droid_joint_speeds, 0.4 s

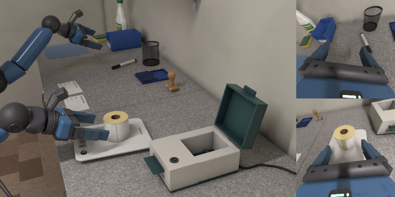R joints 10 -20 136 21 -54 159, 486 -226 69, 90 12 -42, 14 -99 0, 94. L joints 23 15 113 4 -66 149, 636 430 126, 83 27 -48, 7 -91 -40, 94. Torso joints 616. Camera 360 -1019 551, 30 84 -45, 93 -36 -4

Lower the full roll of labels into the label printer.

[-0.13, 0.22, -0.29, -0.15, 0.12, 0.13, 0.00, 0.00, 0.00, 0.00, 0.00, 0.00, 0.00, 0.00, 0.000]
